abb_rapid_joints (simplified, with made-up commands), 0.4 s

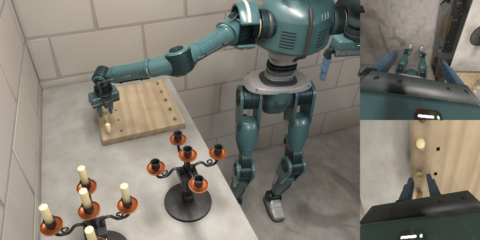R joints 83 49 112 60 73 63 49, 110 -777 952, -24 -11 -96, -44 90 0, 33. L joints 117 12 -89 85 -64 99 -105, 417 -4 1257, 0 0 -100, 0 -100 0, 110. Torso joints 493. Base. Camera 1214 -563 1780, -77 7 -63, 10 99 -2
T_ROB_R: MoveAbsJ [83.4,49.1,112.0,60.4,73.2,62.6,48.5], v10, fine, tool0;
T_ROB_R: g_MoveTo 33.2;
T_ROB_L: MoveAbsJ [117.2,12.5,-88.6,85.0,-63.9,99.1,-105.0], v10, fine, tool0;
T_ROB_L: g_MoveTo 110.0;
Set_torso [492.7];
Set_base [0.0,0.0,0.0];

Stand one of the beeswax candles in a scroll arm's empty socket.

T_ROB_R: MoveAbsJ [78.1,51.3,117.8,56.5,73.5,60.2,49.9], v80, fine, tool0;
